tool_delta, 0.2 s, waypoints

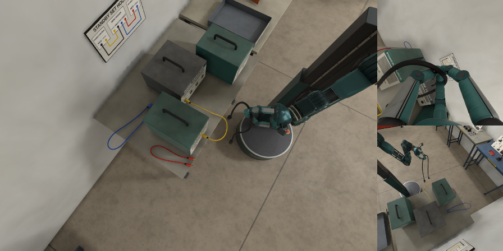R 222 721 268, -97 14 19, 10 -50 86, 0, tips 0 -6 154, 6 3 154, -5 3 155. Base. Camera 2102, -3 96 29, 100 3 0

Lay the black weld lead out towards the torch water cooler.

R501500500500500500552t500533476i463479464m539478461
